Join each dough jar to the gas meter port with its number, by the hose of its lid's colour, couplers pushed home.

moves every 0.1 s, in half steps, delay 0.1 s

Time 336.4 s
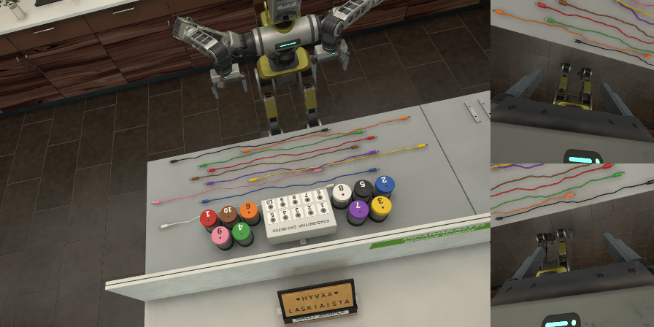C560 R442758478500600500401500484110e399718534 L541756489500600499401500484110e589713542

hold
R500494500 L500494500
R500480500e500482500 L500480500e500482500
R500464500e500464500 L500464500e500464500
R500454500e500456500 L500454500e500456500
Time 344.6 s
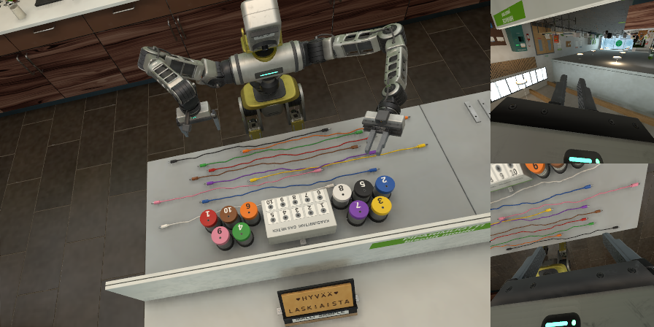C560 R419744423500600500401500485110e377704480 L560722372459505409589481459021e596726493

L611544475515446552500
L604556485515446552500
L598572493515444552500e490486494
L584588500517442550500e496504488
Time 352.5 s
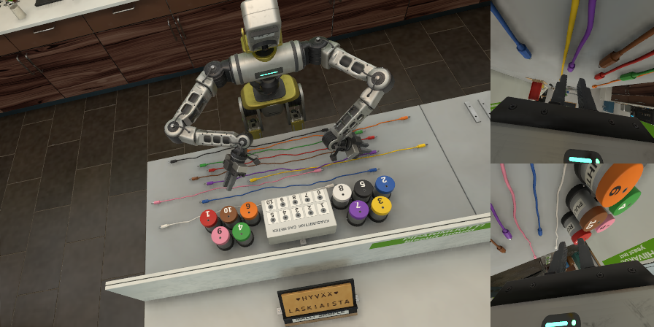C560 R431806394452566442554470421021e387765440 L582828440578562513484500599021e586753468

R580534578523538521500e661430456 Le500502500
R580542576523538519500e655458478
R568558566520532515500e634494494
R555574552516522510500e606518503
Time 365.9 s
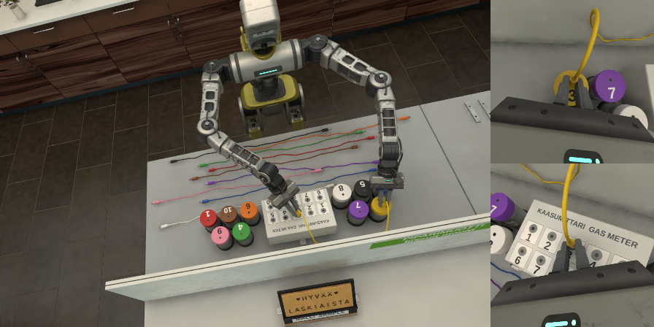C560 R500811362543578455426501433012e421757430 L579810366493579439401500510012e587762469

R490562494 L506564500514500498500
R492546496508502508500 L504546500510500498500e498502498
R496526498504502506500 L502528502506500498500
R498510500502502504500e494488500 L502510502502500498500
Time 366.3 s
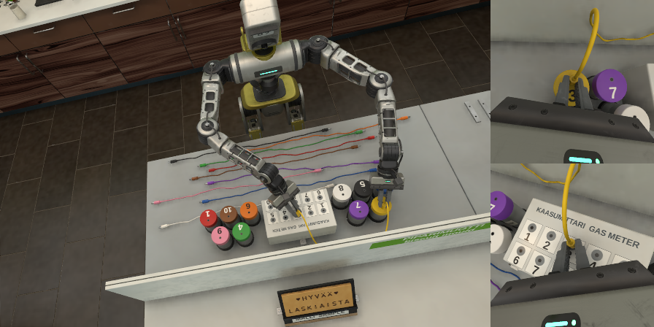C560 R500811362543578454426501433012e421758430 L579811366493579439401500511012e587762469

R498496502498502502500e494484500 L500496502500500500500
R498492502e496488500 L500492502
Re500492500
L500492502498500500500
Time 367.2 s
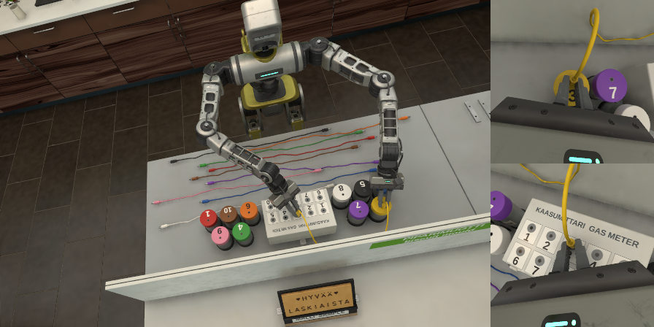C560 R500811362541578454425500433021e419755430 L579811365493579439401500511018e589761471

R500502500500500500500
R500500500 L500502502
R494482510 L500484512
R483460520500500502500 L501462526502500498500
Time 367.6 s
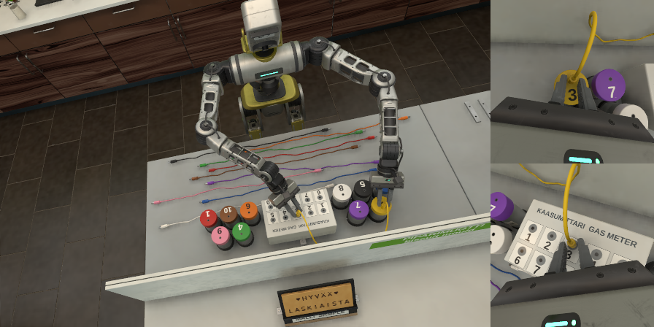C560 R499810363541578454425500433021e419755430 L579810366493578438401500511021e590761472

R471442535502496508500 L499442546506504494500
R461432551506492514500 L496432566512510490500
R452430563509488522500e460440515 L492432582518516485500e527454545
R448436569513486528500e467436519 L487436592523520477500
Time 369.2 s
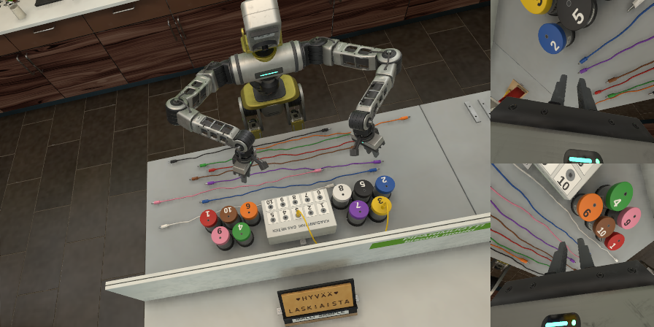C560 R450789394483597485465480409021e397731440 L576792413536593494439528575021e593742478

R396540507515480542500e482508506 L500506504504504496500
R402536505515480538500e488506504 L502512506508506492500
R414534504513484534500e490508502 L502526510518514483500
R428532504511486530500 L504538516527524475500
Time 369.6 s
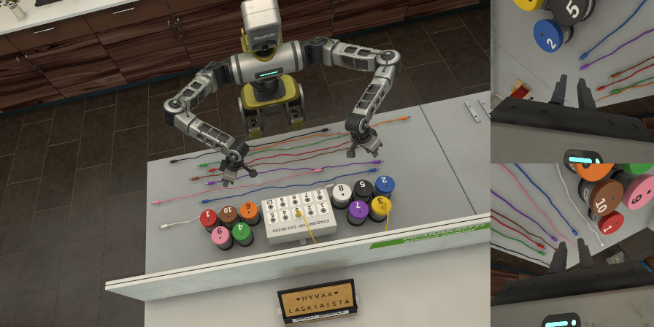C560 R427798395456589491486483403021e393734441 L576794414540592497444527578021e592742477

R436536504511486528500 L504548518529528471500
R440544504511488528500 L504554516531528469500
R442556502511488528500 L504564512531526469500
R446566499511486528500 L506576510529526469500
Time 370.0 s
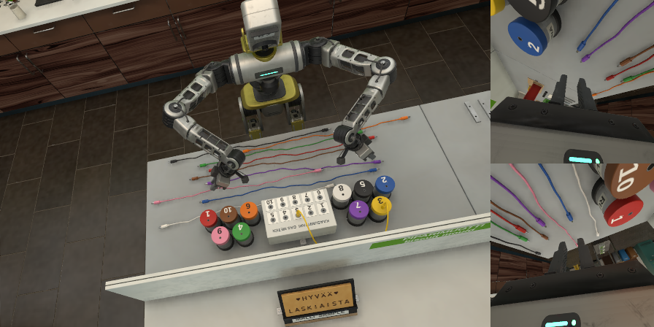C560 R412806396438578492499489401021e392737440 L577804418559581507465518592021e587745470

R458578497509486526500 L506586506527524473500
R472582497507488522500 L504590500523520479500e455544461
R484572498506492516500e520552485 L502576496514514484500
R494552498504494510500e516544488 L502552496508508490500
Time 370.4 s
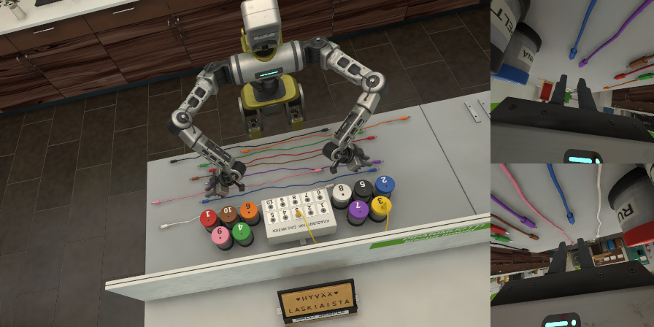C560 R403822396425565491510498401021e396747436 L578822419575565510484503599021e579754462

R500526500 L500528498
R502510500 L500510500
hold
hold
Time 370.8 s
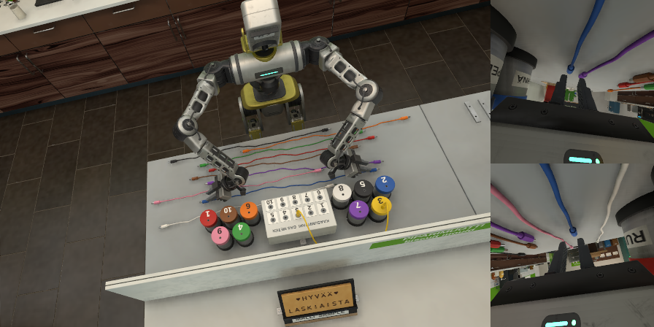C560 R402829395422561490513500401021e398753435 L578829418578561510488500599021e575758459

R490506496 L514506496
R480512491500502500500 L528514493
R478522489e492522502 L530524495
R480528491e488530506 L524528499e502506502
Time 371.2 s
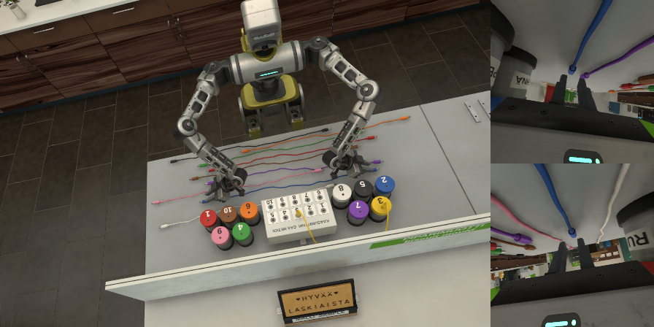C560 R400831394422562490512500401021e397754435 L581831417578561510488500599021e576758460

R484526496e490524504 L516526500e504518504
R490518498 L508516498e506516506
R496508500 L504510500e502510502
hold
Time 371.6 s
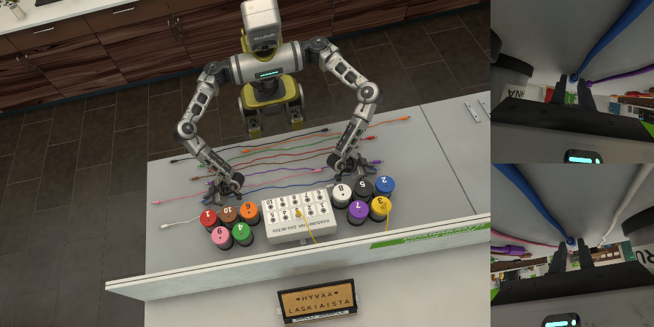C560 R396836393422562491512500401021e396758436 L585836417578561510488500599021e577762460

hold
hold
R500500500500500500479 L500502500500500502479
hold
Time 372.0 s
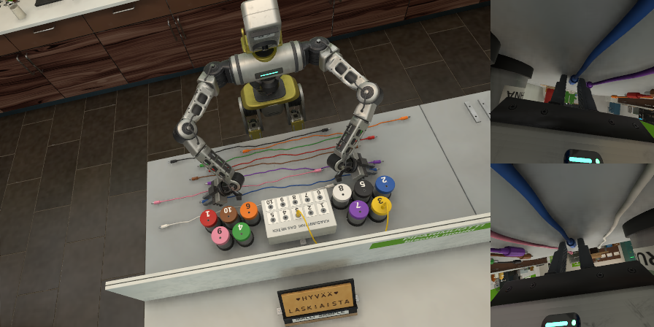C560 R396836393422562490512500401021e396759436 L585836417578561510488500599021e577762460

L500502502500500500500
hold
hold
hold
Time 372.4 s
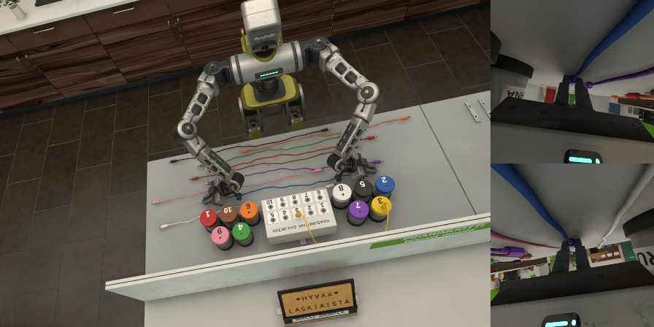C560 R396836393422562490512500401012e396759436 L585836417578561509488500599012e577762460

R508478500498502496500 L496478502496496504500
R516450502496506488500 L490452504492492510500
R526422505493510480500 L488420502484484516500
R536406505489514474500 L492402502477478521500e539440533
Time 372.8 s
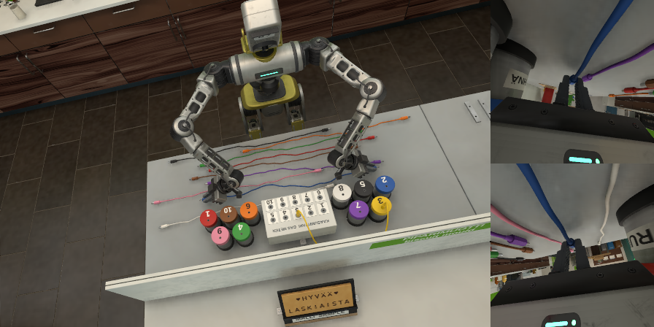C560 R398829393426566491509497400012e393755437 L583829418575566510484504599012e579759462

R546400503487520470500 L500394500473474525500
R552400501485522466500 L508396498471470527500
R558402500483524464500e484456518 L514404496471470527500
R562404498481526461500e490458516 L516414494471472527500
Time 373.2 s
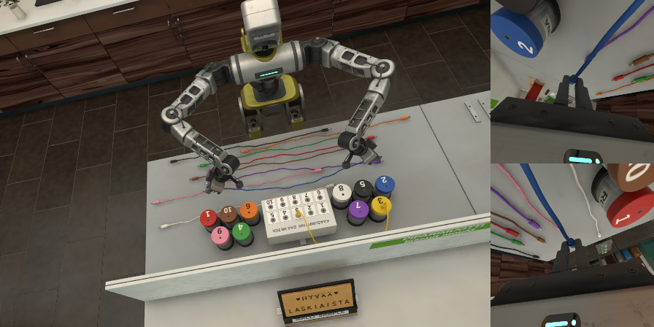C560 R409807394443582493493486401012e387745441 L584806417559581508462519590012e588747471

R566404496481528459500e494464514 L518420492471472525500
R566406494483528460500e498468512 L520420493473472525500
R562412490483526462500 L520418489471470527500
R560420486483524464500 L523418481469468529500
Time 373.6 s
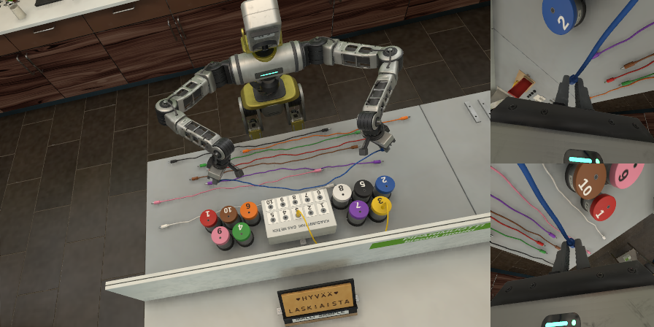C560 R423786393468594490467479408012e385737444 L588788416541591500439527575012e595741481

R561428478483524464500 L523420473467468529500
R561434468483524464500 L523426463467470529500e504480514
R561442456483524464500 L523436451467470529500
R562450444481524463500 L524446439467468529500
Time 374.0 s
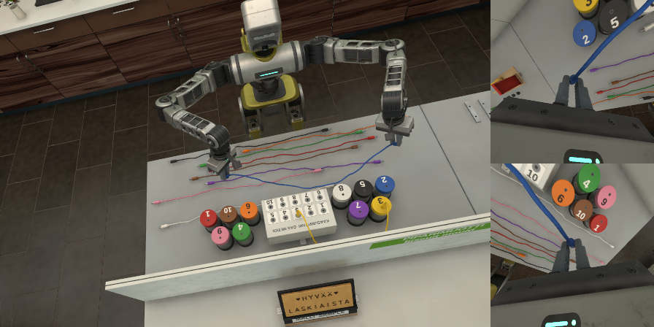C560 R437771388492598482445481419012e387732444 L593771409521596484418527550012e597738486

R562462426481524463500 L526460423467468529500
R562474412481524461500e539502479 L527472409467468529500
R565488400483524462500e551508473 L525486401469470527500
R569496396483522464500e561516470 L521496399471472525500
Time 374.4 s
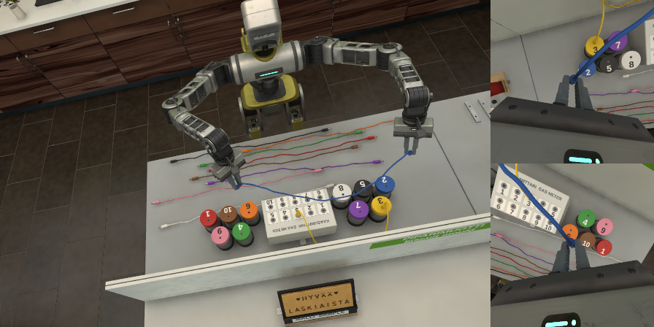C560 R451763371515594469427489433012e395732441 L599763392506593464404515523012e594736481

R583502406485516468500e573522468 L512504410475474523500
R598506425489510472500e585518472 L502510430481478519500
R611512457495502480500 L487514466492486514500
R620516485498494488500 L476516497500494510500
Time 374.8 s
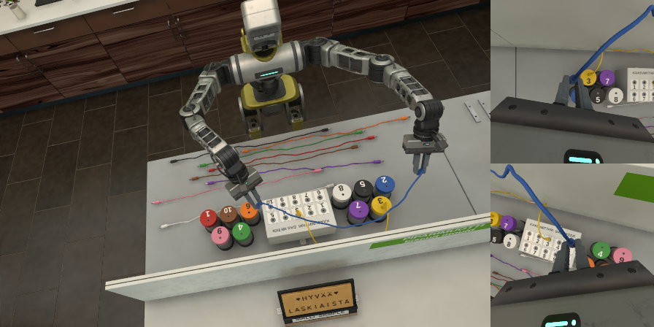C560 R470763353532585459419503442012e411735434 L601764375499587450400501504012e585738470

R622518509502488496500 L482512511
R619520521504486498500 L490508512502500502500
R615526527504486498500 L479516525506502502500
R605532525502486500500 L465532543
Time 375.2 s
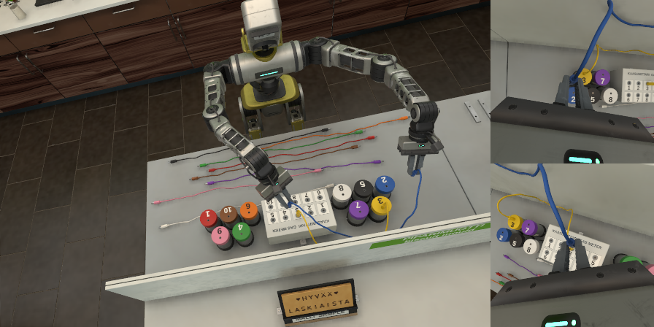C560 R496768356539585464424508435012e432738433 L597767377496587451400497502012e587740471

R577544522494490500500 L465550553498502500500
R547556519488496498500e466522489 L469562553490502500500
R524570517486498496500 L471574547484502498500e552536579
R514588516484498498500 L475590543478502497500e544536579
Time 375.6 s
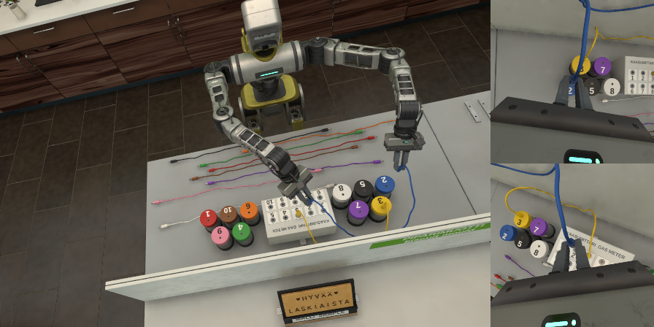C560 R511778360542583462428504431012e440743433 L589778387497585448400498504012e598746484

R510600514486498498500 L483604534480502499500
R504608508 L490608516
R498592504498500500500 L496590494498500500500
R492554508 L503554470
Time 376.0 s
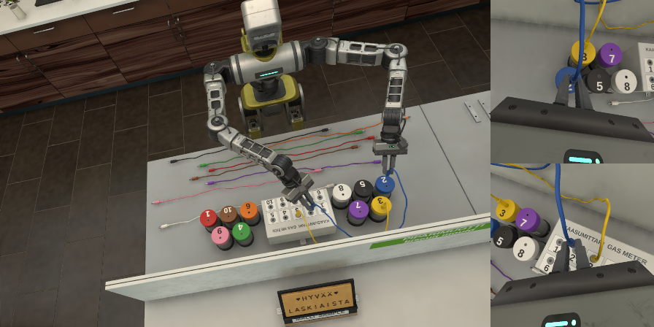C560 R513800363543579457429500430012e432752431 L586800393497579439400499504012e604754497

R492518510 L505520466
R494504508 L502504482
hold
hold
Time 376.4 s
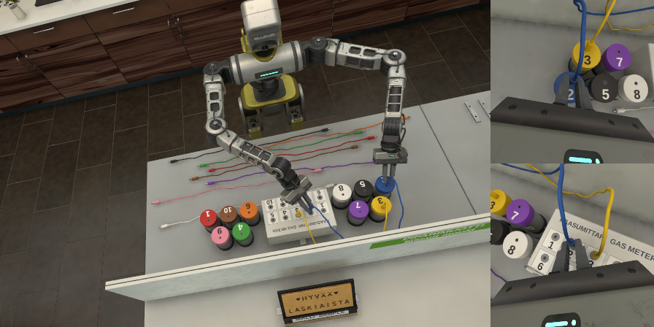C560 R512805364543579456429500430012e429755430 L587805388497579439400499504012e603756492

L500498500
hold
hold
L500498500
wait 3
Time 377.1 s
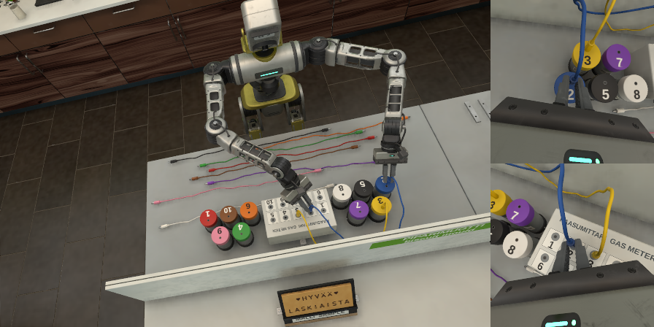C560 R512805364543579456429500430012e429755430 L587805388497579439400500504012e603756492

R502510498 L500510498
R502518498 L500518498
R502520498 L500520498500500498500
R500518498e502502500 L500518500
R498526498502500500500 L500526500504500500500
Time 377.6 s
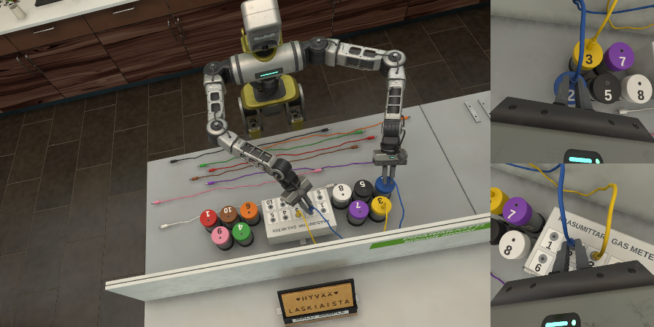C560 R512808364543579456429500430012e430757430 L587808387498579439400500504012e602757492

R496538496506500502500 L502536500508500500500
R494548494508500504500 L504548500510500500500
R494554492508502508500 L504556502512500500500e492506484
R492564492 L506566500514500498500
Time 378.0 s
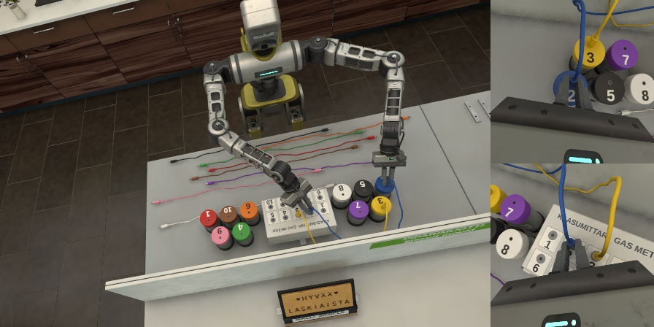C560 R512810364545579457429502429012e431758430 L587810387497579439400500504012e602758490

R492572490510502510500 L506572500516500498500
R492566490 L506566502
R492562492 L506562502
R504514488502500500500 L504514488502500500500
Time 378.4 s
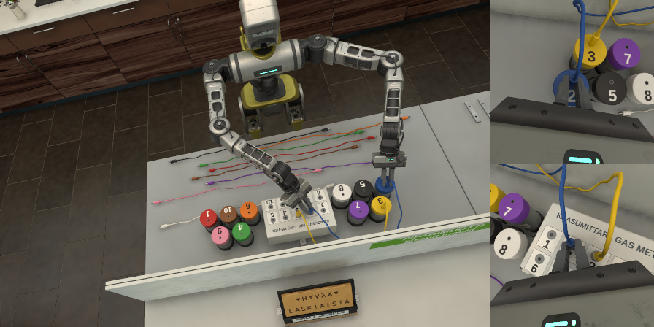C560 R512811364545579457429502429012e433760431 L587811387497579439400500504012e601758489

hold
hold
L504514488502500500500
hold
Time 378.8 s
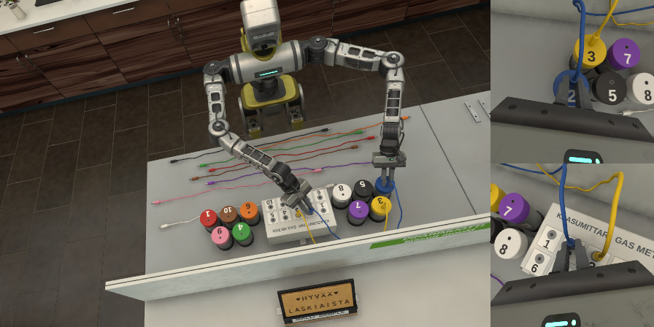C560 R512811364545579458430502429012e431759430 L587811387497579439400500505012e602758490

R504514488502502502510 L504514488502500500510
R504514488502502502509 L504514488502500500509
R504510492500500500500
L500510496500500500500
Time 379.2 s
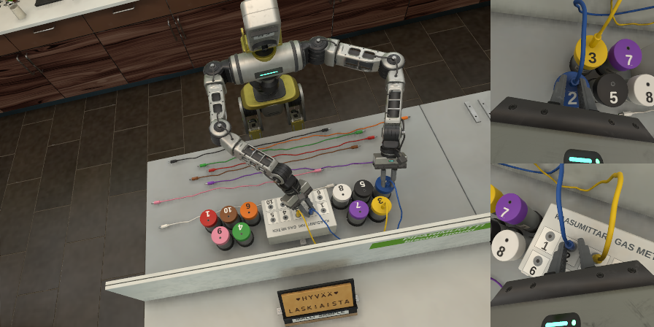C560 R512812363544580458429502430021e432759430 L588812386497580440400500505021e601758490

R498498502 L500500500
R490478510 L502480512
R475450525502498504500 L499454534504504496500
R461428545504494512500e448444501 L492430558512512488500
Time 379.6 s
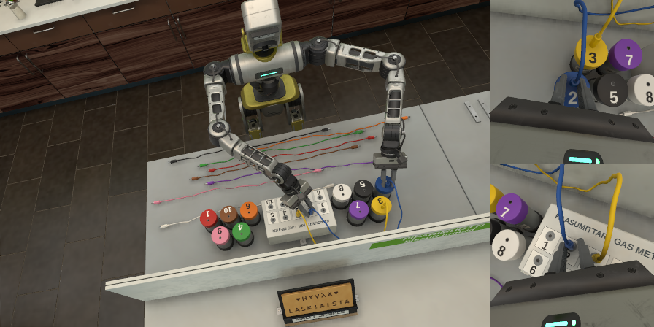C560 R511810363544579458429502429021e430758430 L588810387497580440400500505021e602758491

R450424559507490520500e450430505 L488430566520518483500
R442428570511486526500 L488446558521518481500
R436434576513484532500 L489464554523520479500
R430442574511482534500 L486472562529526475500
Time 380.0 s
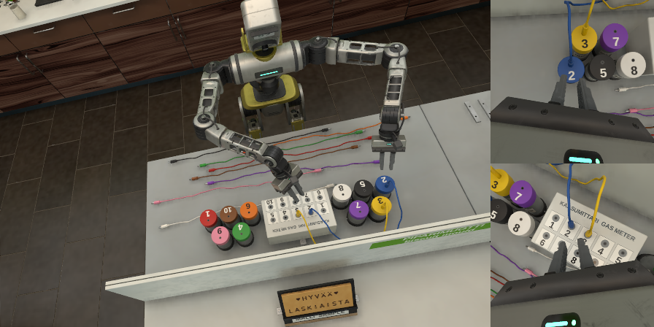C560 R501795375535586464434496425021e419745431 L586796400501586450402510516021e604752497

R428458568511482534500 L484480568533530471500
R426476560511484532500 L484492566535530469500e494480490
R429490550511486530500 L486504564535530469500e492482486
R431500544511488528500e472478513 L486512564535530469500e492486488
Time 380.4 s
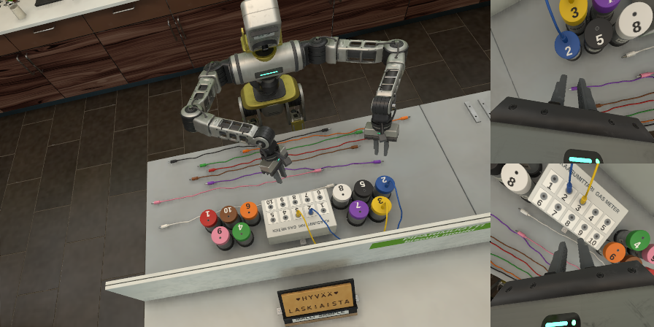C560 R485785390517595474446487417021e411735434 L583792413512595469411524539021e604748496

R431506540511488526500 L486518562535530469500e492490484
R431510536509488524500 L486522560535530469500e491492480
R425520534509488526500 L489522552531526473500
R415526536509486530500 L493518536521518481500
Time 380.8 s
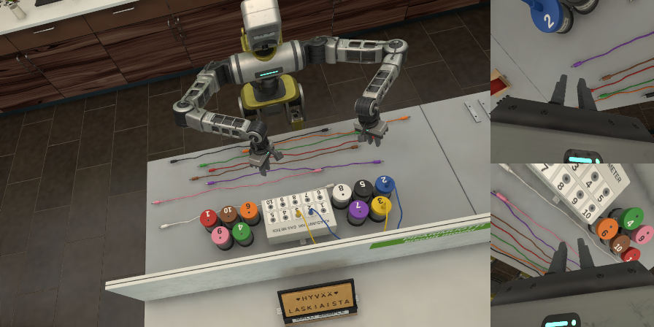C560 R470786399500598482457483411021e404732437 L580795427530595490430529565021e602746493

R405530541511484534500 L495512520512510490500
R395534545513482536500e455502519 L498504510506504496500
R387536547513482538500e455502521
R385536547513482538500e453506523 L500500500
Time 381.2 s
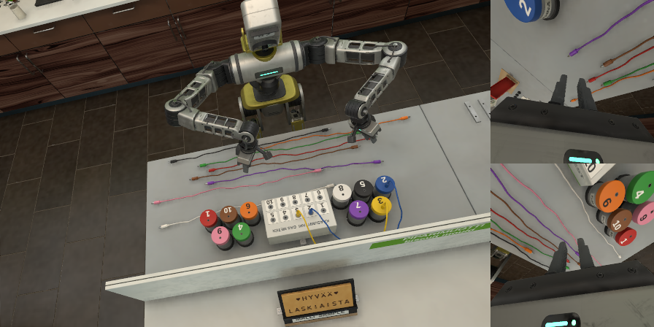C560 R449792407477597488473482406021e395733440 L578798432538592497439528574021e601746491

R389534545513482538500e457510521 L500502502502500498500
R395532543513482536500e459512521 L498506510506504494500
R407530539511484532500e465512519 L495514524514512488500
R423528534509488528500 L491526542523522479500
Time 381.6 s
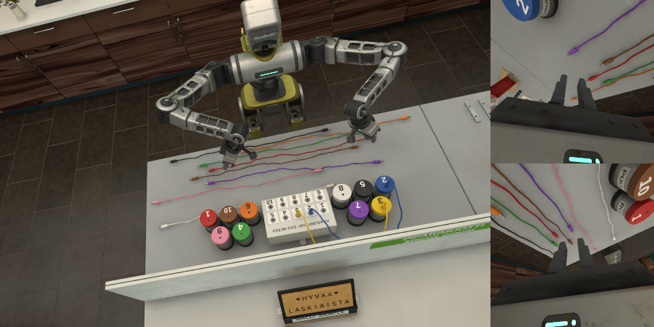C560 R425799417453588491491485401021e385735445 L578798433540592499440527575021e601745491

R433530532507488524500 L488536556531528471500e485488474
R437536536507488524500 L488544564533530469500e477480465
R439548542509488524500 L488552568533530469500e477488461
R443560548509490524500 L490564574533528471500e471512453
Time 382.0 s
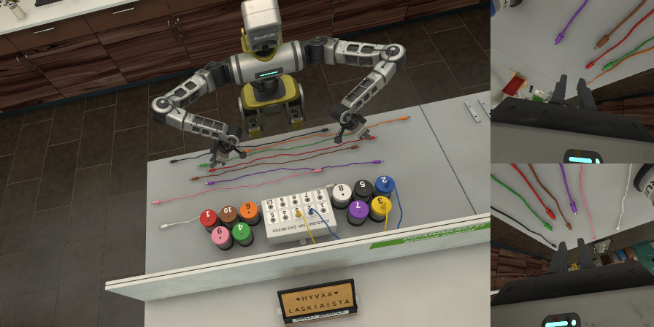C560 R409806425437577490504491401021e379738448 L576806444558581507461519590021e598744485

R451570553507490524500 L490574576531526473500
R462578555507490522500 L490580572525522479500
R477574549506492516500 L490574560518516485500
R487556538504494510500 L495560544510508490500
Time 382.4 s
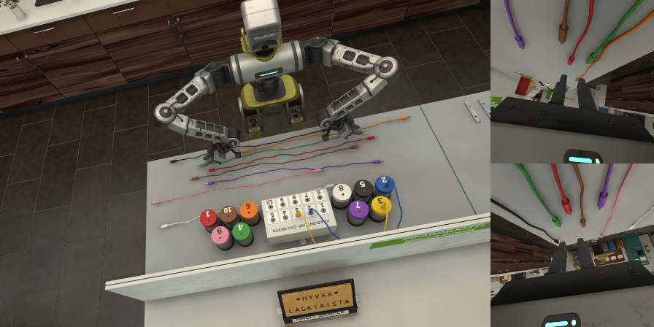C560 R398821436425565489513498401021e378747446 L573821460574566511483504598021e592750475

R495536524502496506500 L497540528506504496500
R500516512 L498518512
L500504502500500500500
hold
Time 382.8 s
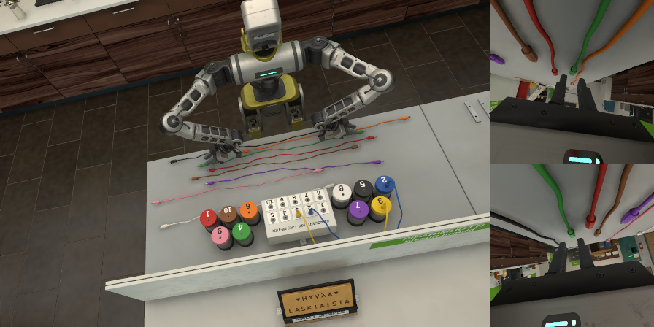C560 R396830441422561488516500401021e382753443 L572830467578562511487499599021e589757471

hold
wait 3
L500502500
hold
hold
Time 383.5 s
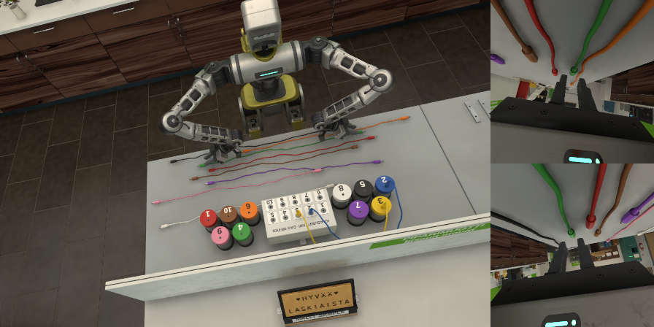C560 R396830441422561488516500401021e381753443 L573831467578562511487499599021e589757471

hold
R486508496500502500500 L514504500500498500500
R476514491e490496508 L528510499
R476522493500502500500 L528520501500498500500
R480526495 L522526501
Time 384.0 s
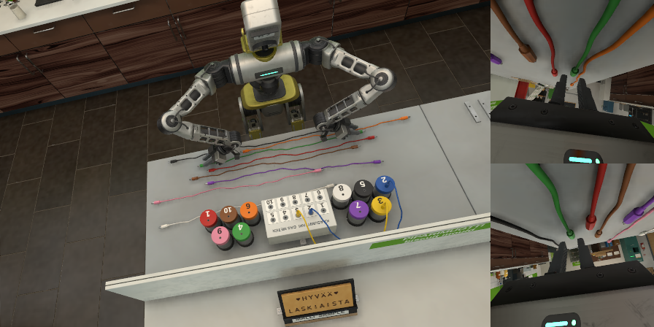C560 R394831441422561489515501401021e380753444 L575832467578562511486499599021e591757473

R486526498 L514522500
R492516498 L508514500
R498508500 L504508502
hold
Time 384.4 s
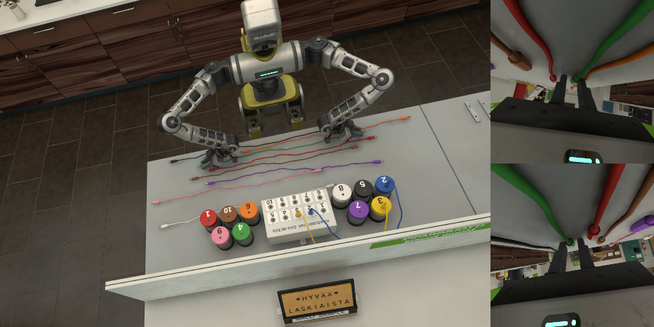C560 R390836440422561489514501401021e379755445 L579836467578562512486499599021e592759474

R500502500 L500504502
hold
R500502500500500500479 L500504502500500500479
hold
hold
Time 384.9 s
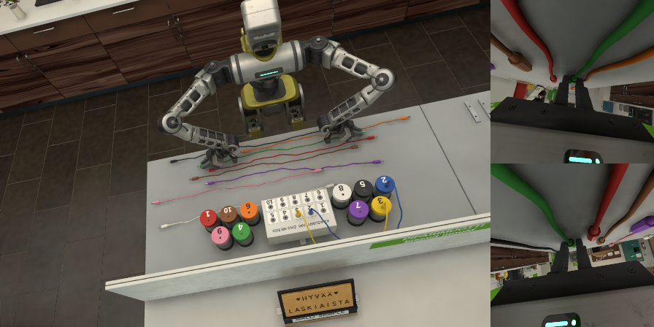C560 R390836440421561489514500401013e380755445 L579836467578561511486500599013e592759474

hold
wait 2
R504488484500502496500 L498490484498498504500
R511470466498506492500 L497472464496496508500
R519448447494508488500 L494450440494494510500e504454504
